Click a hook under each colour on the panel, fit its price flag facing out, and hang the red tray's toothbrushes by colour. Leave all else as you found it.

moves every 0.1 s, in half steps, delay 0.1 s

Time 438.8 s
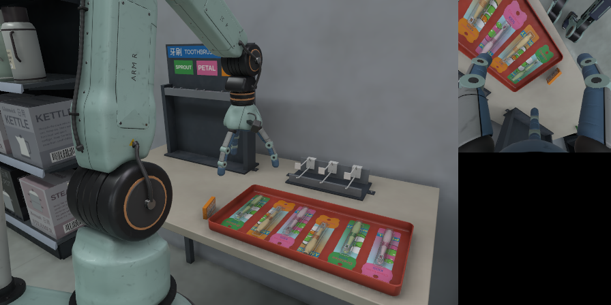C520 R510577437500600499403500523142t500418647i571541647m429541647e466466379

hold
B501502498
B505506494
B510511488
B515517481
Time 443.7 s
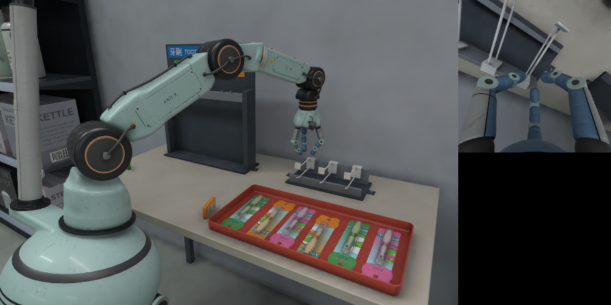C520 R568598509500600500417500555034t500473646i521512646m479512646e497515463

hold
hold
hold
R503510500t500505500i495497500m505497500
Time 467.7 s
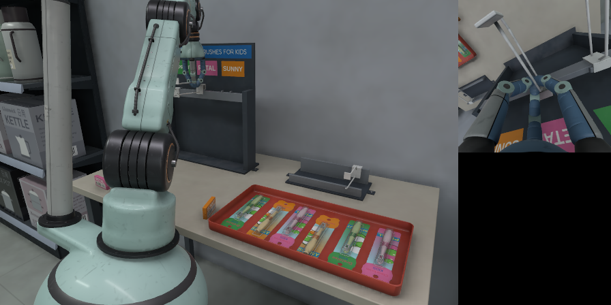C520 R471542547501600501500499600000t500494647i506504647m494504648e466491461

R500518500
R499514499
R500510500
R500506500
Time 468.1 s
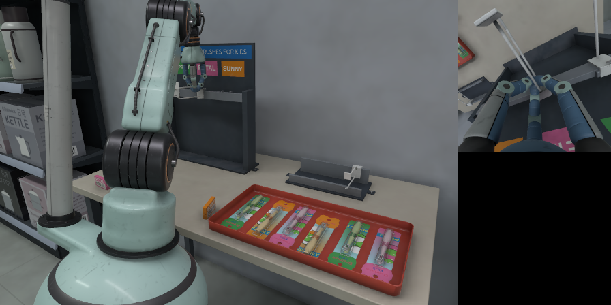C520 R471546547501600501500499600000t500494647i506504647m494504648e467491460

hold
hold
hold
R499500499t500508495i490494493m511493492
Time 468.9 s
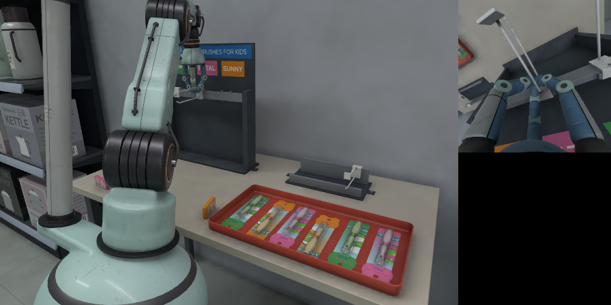C520 R470548547501600501500499600008t500487646i510506645m490505646e467490459

hold
Rm497502500
R500500500
R501492499m498502500
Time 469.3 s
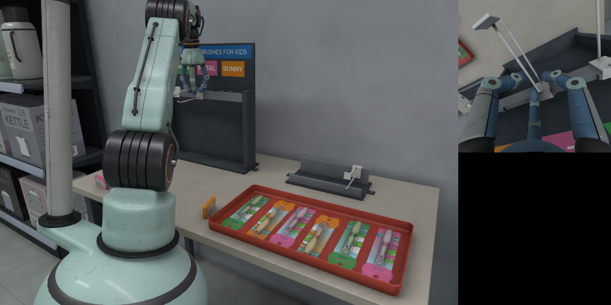C520 R470547547501600501500499600028t500477646i520511647m482510646e467490459

R500480500500498500500
R500474503504490496500m499501500
R502478504508480491500
R503488508514466485500m500499500
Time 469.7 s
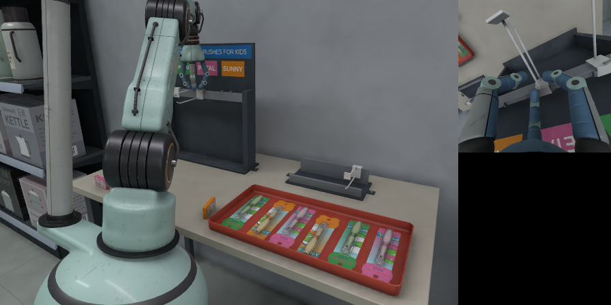C520 R471544547502600502497498600030t500477646i520511647m480512646e466490459

R505500513518456478500
R505506513519456477500
R505510510518462481500
R503516506511474488500
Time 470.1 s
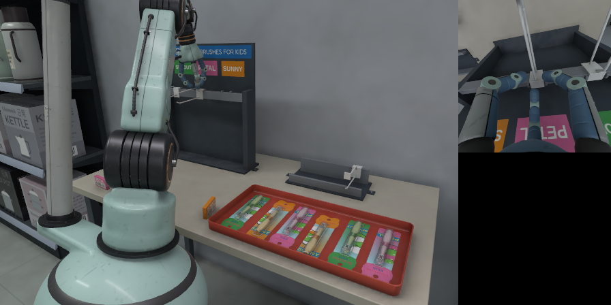C520 R472543550514598516467489594030t500477646i520511647m480511646e465484452

R500522503505486494500
R499524501
R499522501
R500520500500500500500
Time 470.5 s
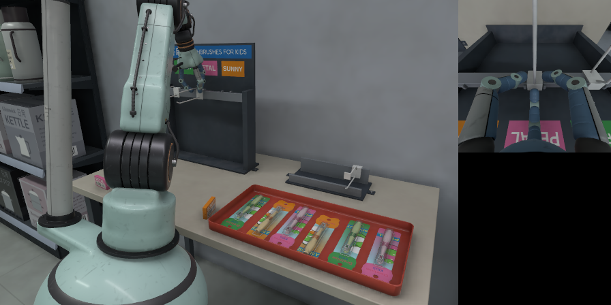C520 R472547551516596524455486588030t500477646i520511647m480511646e465481449

R500526500m501500501
R501528501m501500502
R500530503
Rm502499503
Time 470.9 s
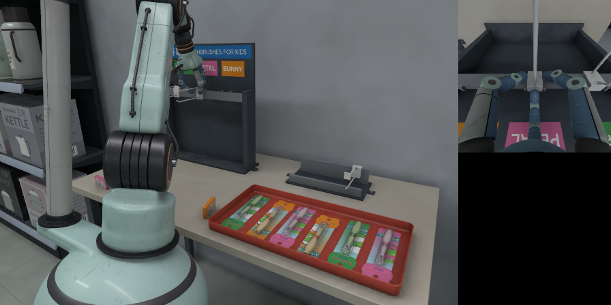C520 R472548551517595526454484588031t500477646i520511647m479512645e465481448

hold
Rm502500504
Rm502500504
Rt500494500i505503500m497503504
R501522501m496504504
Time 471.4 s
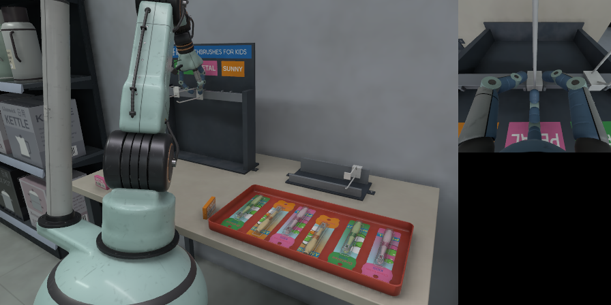C520 R472548551518595527454484588031t500477646i520511647m479512645e465481448

R501510501m495504504
R500492503t500498500m494505504
R501470501
R511452491m497502500
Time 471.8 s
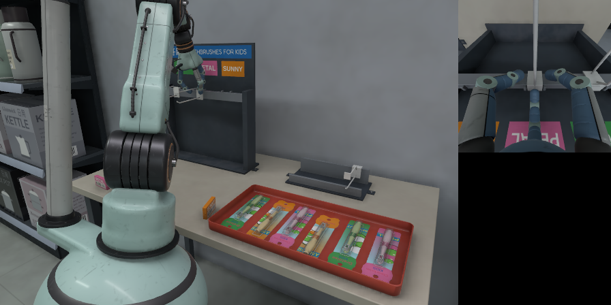C520 R472547551517595525454485588041t500471647i525514647m476514648e465481448

R523446475m500499498
R545454455497502503500m501498497
R564466437496504504500m501499498
R581478425495506506500
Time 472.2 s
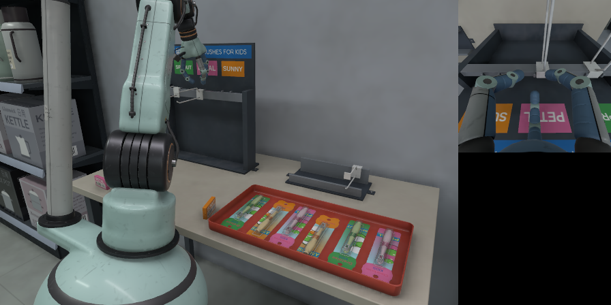C520 R477537546516596523455486588042t500471647i525514647m474515648e467478444

R589490419495508506500
R594504423495510506500
R601514424496512504500
R605524431496514504500
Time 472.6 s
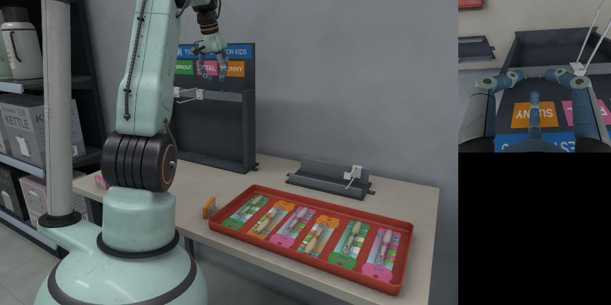C520 R496534529512597519461487591042t500471647i525514647m475515647e471472431

R604530438493514504500
R606540445493514504500
R606548451495516506500
R605554455496516504500
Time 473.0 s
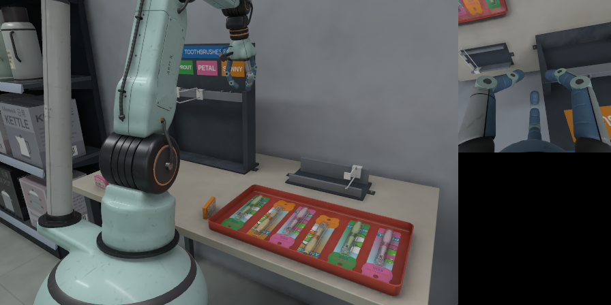C520 R519541515510598515471488595042t500471647i525514647m475515647e476471426

R605558458494514503500
R602562464494512503500
R602566467494512503500
R601566471497512503500
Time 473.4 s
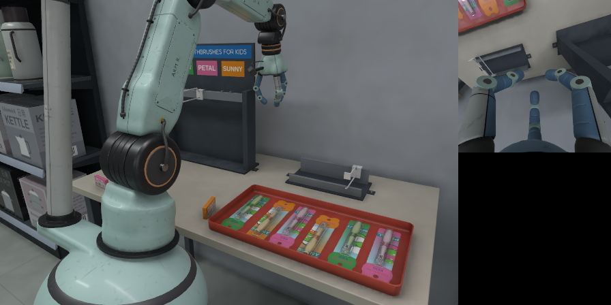C520 R542554505507599511482491598042t500471647i525514647m475515647e484475431

R604570471497512503500
R602572472494510503500
R598572474494508503500
R599574472496508502500
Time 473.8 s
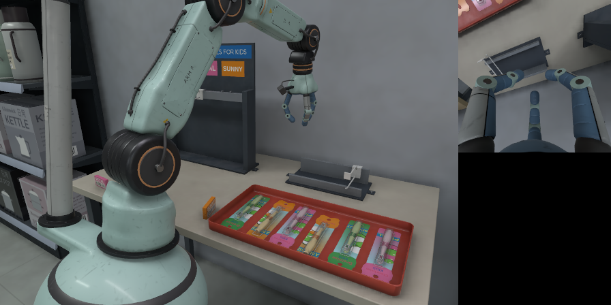C520 R564569498504600507491493599042t500471647i525514647m475515647e498484437

R601574474496508502500
R601576474496506502500
R598576474496504502500
R593570477496504502500
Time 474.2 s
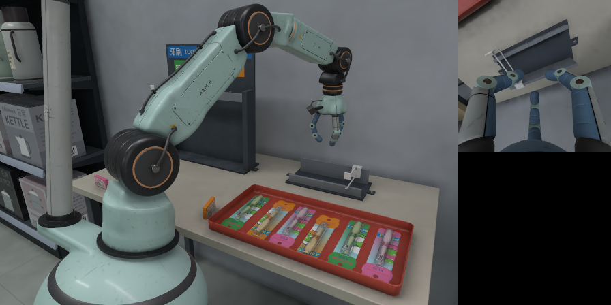C520 R585585492501600503496497600042t500471647i525514647m475515647e515500441

R581562480496502502500
R560546485
R535528492499500499500
R517514497
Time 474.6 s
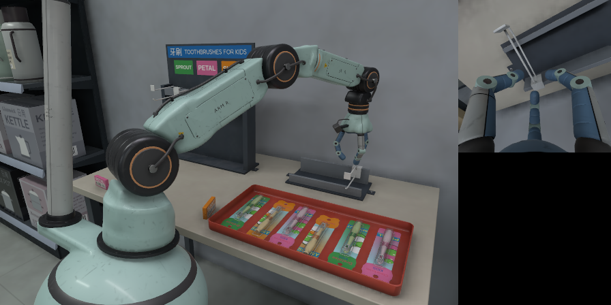C520 R602598487499600500498499600042t500471647i525514647m475515647e529520443

R506504500
hold
hold
R499510499t500505500i496498500m504497500
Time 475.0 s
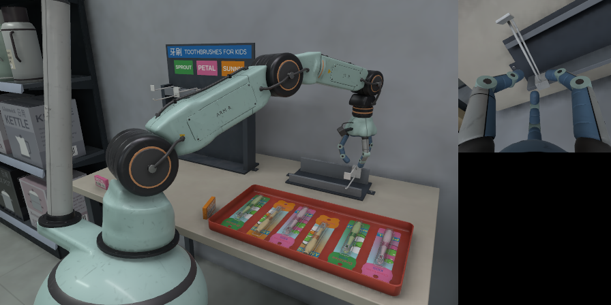C520 R605600487500600500498500600042t500471647i525514647m475515647e531523443

R498522496501502501500
R498532496t500505500i496498500m504497500
R499538499t500505500i496497500m505498500
R500534500t500505500i496497500m505498500
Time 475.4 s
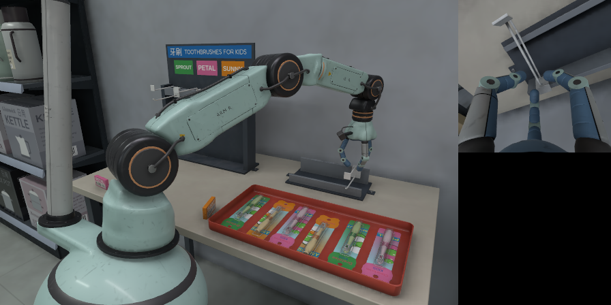C520 R604604486499600501499499600034t500476647i522513647m478512647e531524442

R500522500t500505500i496497500m505498500
Rt500505500i495498500m504498500
Rt500505500i495498500m504498500
Rt500505500i495498500m504498500
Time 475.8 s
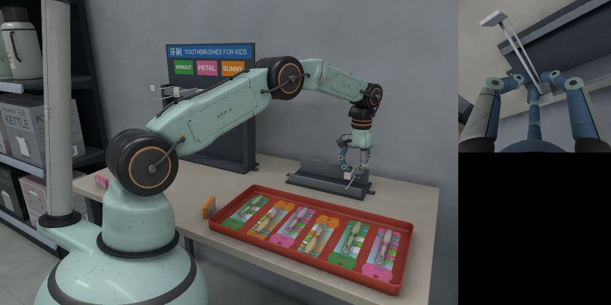C520 R604609486500600501499499600022t500482647i517510647m484509646e532525443

Rt500505500i495497500m504498500
Rt500505500i495497500m504498500
Rt500505500i495497500m504498500
Rt500505500i495497500m504498500
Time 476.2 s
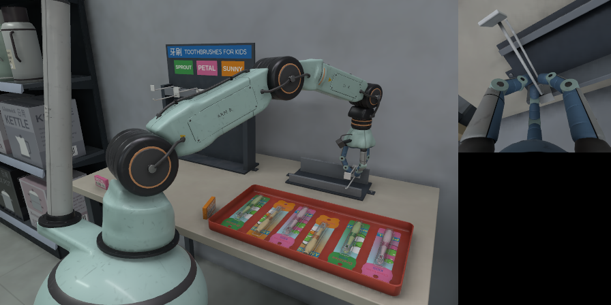C520 R604609486499600501499499600010t500488647i512507647m488507646e532525443

Rt500505500i495497500m504498500
Rt500505500i495497500m504498500
Rm504497500
Rt500502499i497498498m501499499
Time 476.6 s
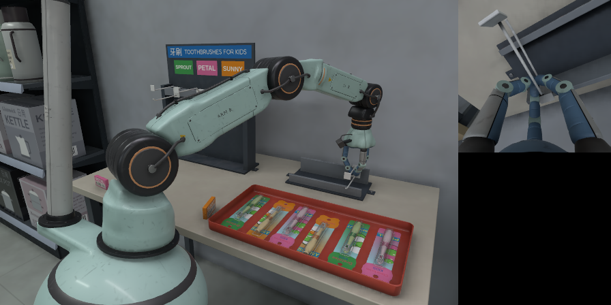C520 R604609486499600501499499600001t500493647i507505648m492505647e532525443

Rt500506497i493495496m506496497
hold
Ri493495496
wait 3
R500492500i493496496
R500482500t500505497
R497468500i494496496m505497497
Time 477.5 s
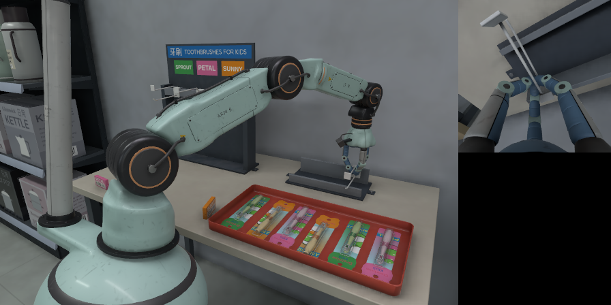C520 R604608486499600501499499600000t500494647i506504648m493504647e531525443

R494456500t500506497i492495495m507496496
R476448502501502501500t500510495i488492492m511493493
R456444506t500511495i486491492m512493493
R432442508500504500500
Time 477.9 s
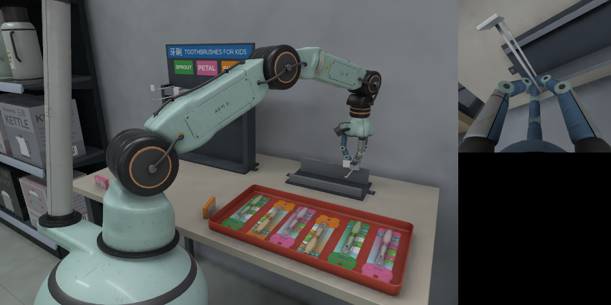C520 R601598487499600502500498600000t500494647i505504647m493504647e529519442

R411442510501506499500m512493493
R399444512501506499500
R393444512501506499500
R394444514
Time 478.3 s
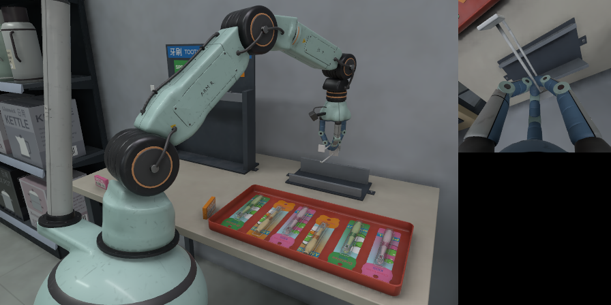C520 R581586489501600502503498600000t500495647i505504648m494504647e515499440

R393444515503502500500
R393444515
R396444515501500499500
R396444518501498499500
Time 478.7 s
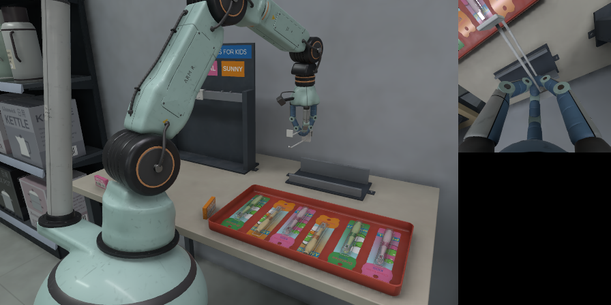C520 R558574492503600504505496600000t500495647i505504648m494504647e498483435

R395444519503498500500
R396444521501496501500
R399446523501494501500
R399446529501494499500
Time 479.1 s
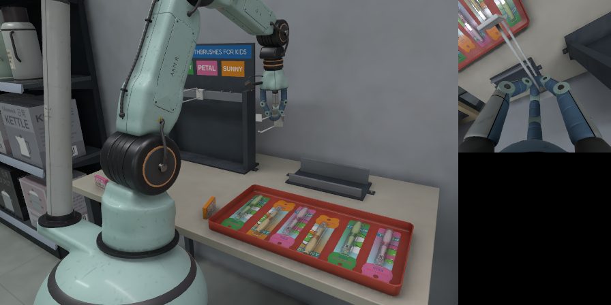C520 R535561497504600506503494600000t500495647i505504648m494504647e483473428

R399444535501494499500
R401446542503494500500
R407448547503494500500
R413450558503494500500
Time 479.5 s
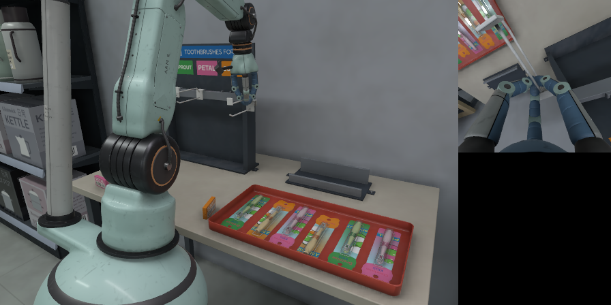C520 R514550505506600508498492600000t500495647i505504648m494504647e474469423

R417452568503494500500
R430460572501496499500
R442466571503500500500
R462478555503502500500
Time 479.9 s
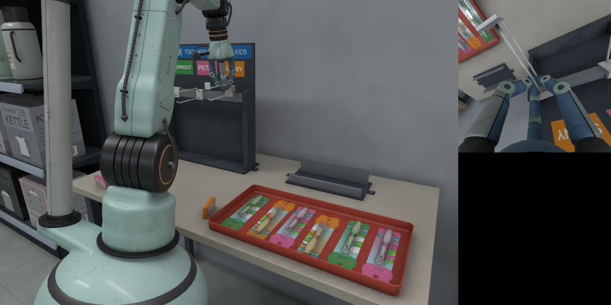C520 R497540519508599509495491599000t500495647i505504648m494504647e472471428

R477486539
R491494519
hold
hold
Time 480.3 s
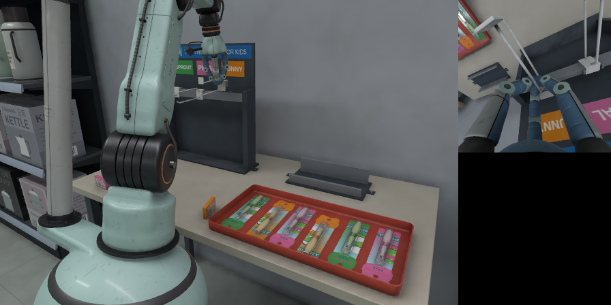C520 R493537527508599510495491599000t500495647i505504648m494504647e472474434

hold
R500500500
hold
R502502504499502501500
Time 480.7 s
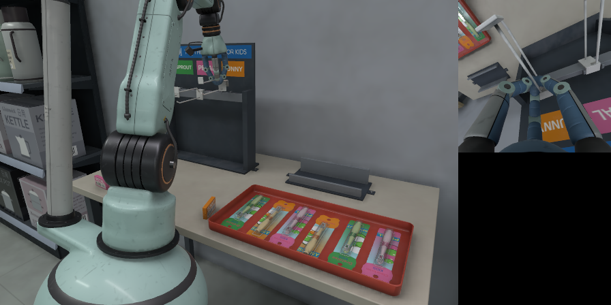C520 R493537526508599510495490599000t500495647i505504648m494504647e472474434

R506506508493506504500
R510512515488508508500
R513516521483512509500
R513516521488512508500
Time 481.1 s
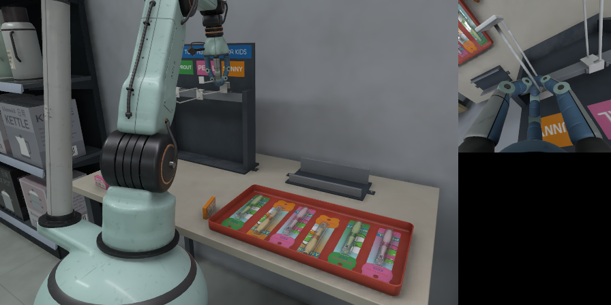C520 R494539529504600503500497600000t500495647i505504648m494504647e473476439

R512514517493506504500
R506512508
R502516504
R501518501t500510495i488492492m511493493
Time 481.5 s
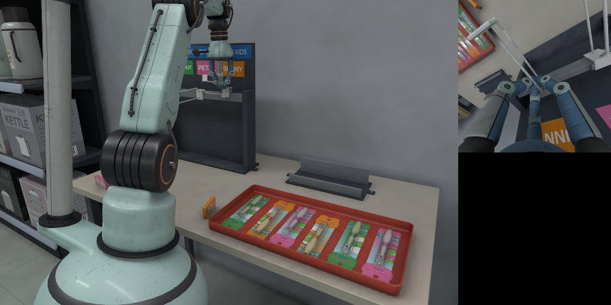C520 R496542531501600498505502600000t500494647i505504648m494504647e475482447

R500520500t500511494i487491491
R500518500
R499514499
hold
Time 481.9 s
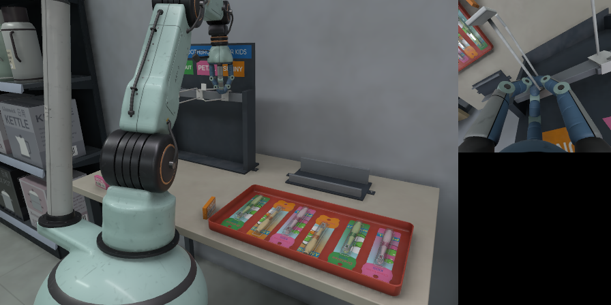C520 R496546531501600498504502600000t500494647i505504648m494504647e475482447

R500502500
hold
hold
Rt500508496i491493494m508495495
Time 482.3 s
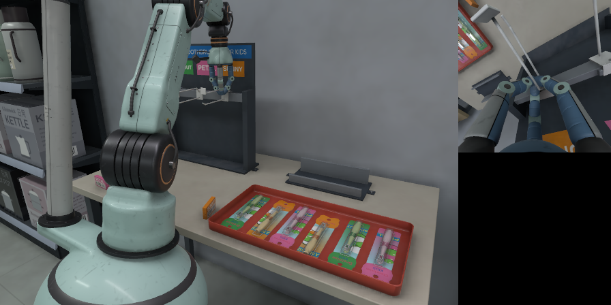C520 R496547531501600498504502600000t500495647i505504648m494504647e475482447

Rt500506497i493494495m506496496
Rt500496498i502500497m499500498
R500502497t500486499i511505498m490505499
Rt500484499i514507499m487507500
R500502497i513507501
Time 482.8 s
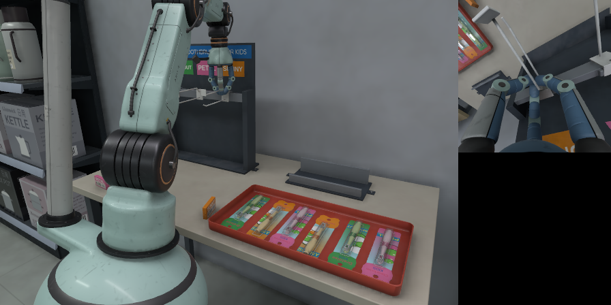C520 R496547531501600498504502600009t500487646i510506646m489506646e475482447

Ri508504501
Rm496503501
Rm496503501
R501494501
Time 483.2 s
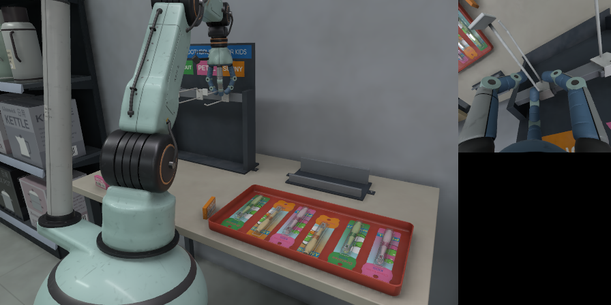C520 R496547531501600499504501600028t500477646i520511647m483510646e475481447

R500484500m495503501
R501478501503494497500m496503501
R500474503507484493500m498501501
R500482506511472488500m501500500
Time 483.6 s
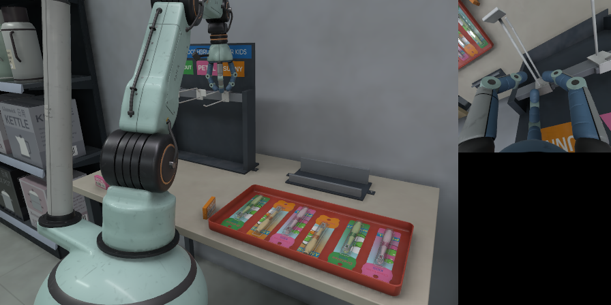C520 R496544531503600500501500600031t500477646i520511647m478513647e475481446

R500494508516458482500m502499500
R502504510521452481500
R503508508521454481500
R502512507518462484500
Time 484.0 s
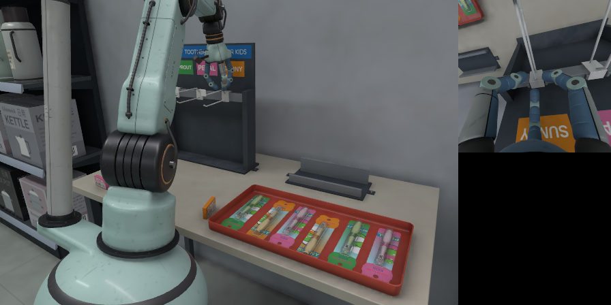C520 R497543533513598515470489595030t500477646i520511647m480512647e473476439

R499518504511478491500
R500524503505490494500
R501522501
R500520500
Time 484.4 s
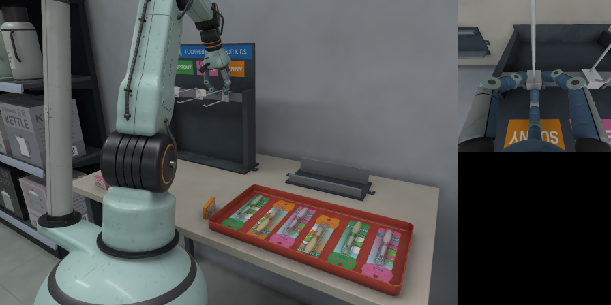C520 R497547534517596524455486588030t500477646i520511647m480512647e472474434

R500522500499500501500
R500526500
R500530500
R501530501
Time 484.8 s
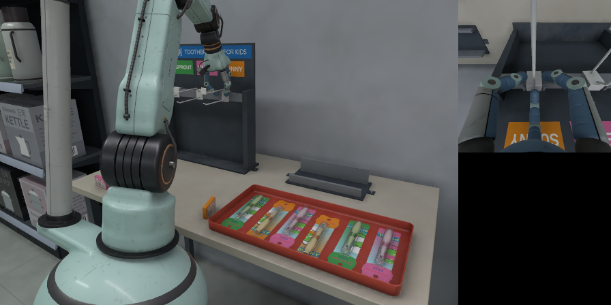C520 R497548534517595526455484588031t500477646i520511647m479512645e472473433

R501528501m502499502
Rm503498503
hold
hold
R501530501m503498503
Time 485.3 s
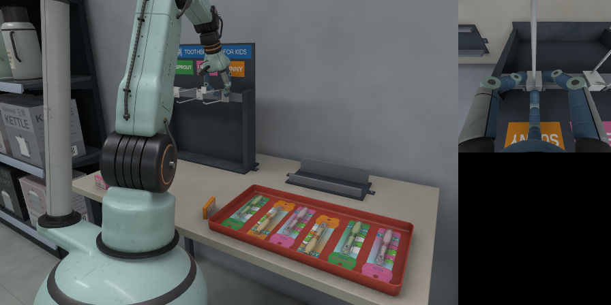C520 R497548534518595527454483587031t500477646i520511647m478513645e472473433

R501534501m504498503
R501536501
R501538501m504498504
R501540501
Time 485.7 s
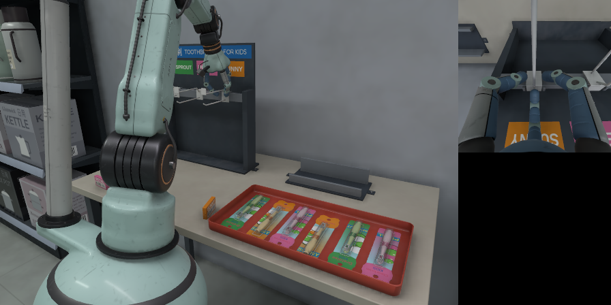C520 R497548534518594528454483587031t500477646i520511647m479512645e471473433

Rm504497504
hold
hold
R501532501t500487500i511506500m492504503
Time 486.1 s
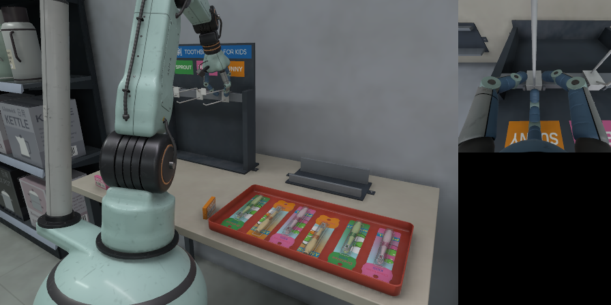C520 R497548534519594529454483587031t500477646i520511647m479512647e471473432

R501522501i511507500m489506503
R503502503m488507502
R503480503t500496500m487507503
R503458503m492505500
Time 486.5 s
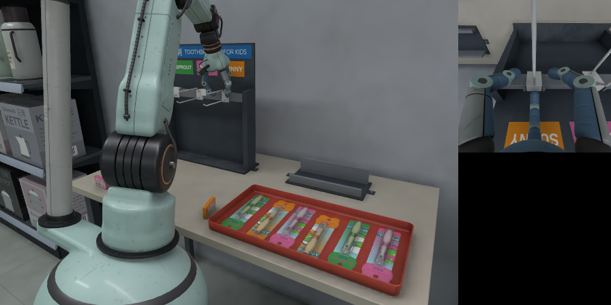C520 R497547534517595525455485588053t500465646i530517647m471517649e471473433

R499450499m499501498
R499462499m502499498
R500476500
R500488500m501499499
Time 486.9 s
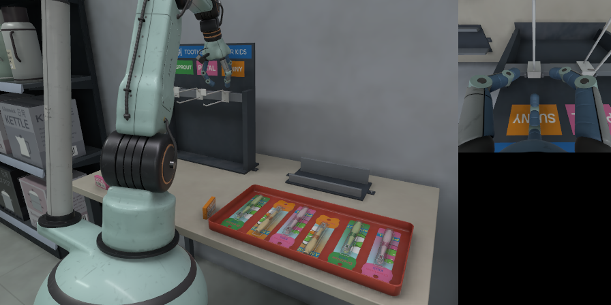C520 R497538534516596524455485588057t500464646i531518647m468519647e472473433

R500496500
hold
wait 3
B498504500
B494511500
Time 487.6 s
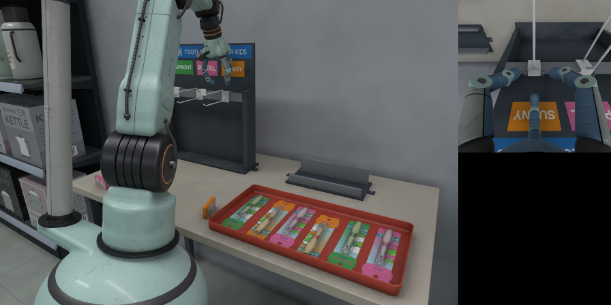C520 R497537534516596524455485588056t500464646i531518647m469518647e471473433

B490519500
B487525500
B485530500
B485531501
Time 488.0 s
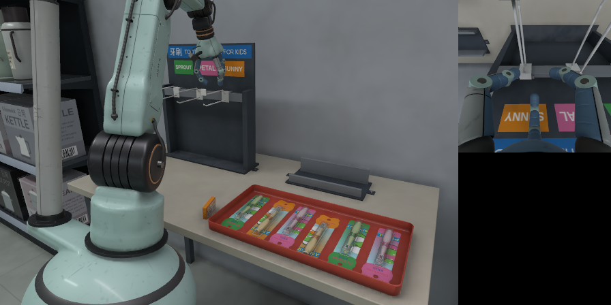C520 R489537535516596524455485588056t500464646i531518647m469518647e463473434

B485531501
B486529500
B488524500
B491518500
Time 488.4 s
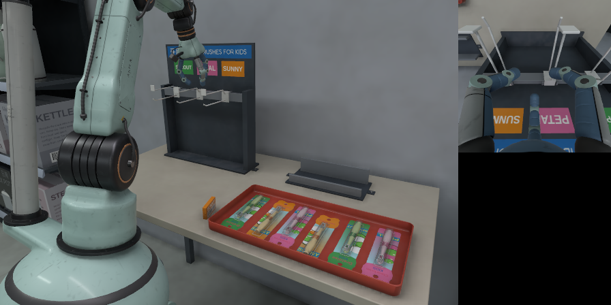C520 R473537537516596524455486588056t500464646i531518647m469518647e448473436

B495510500
hold
hold
R504490487499498501500 B500500500
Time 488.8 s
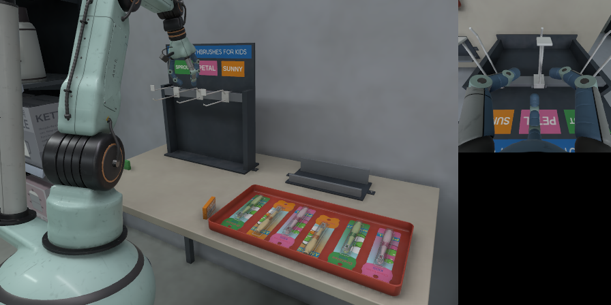C520 R468537538516596524455486588056t500464646i531518647m469518647e443473437

R499478472496498502500
R497468445493496502500
R497470421492494503500
R497490401490494505500
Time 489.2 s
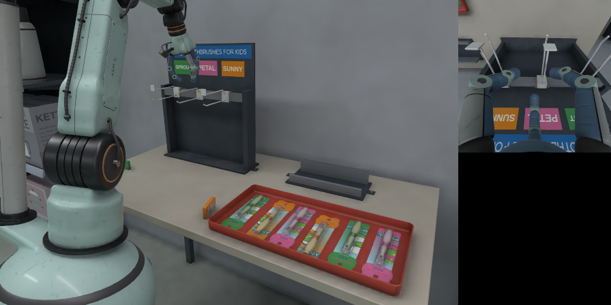C520 R468533531515596522453488588056t500464646i531518647m469518647e442471432

R495512388490494505500
R497536388490496505500
R502558392492498506500
R508576401492502506500
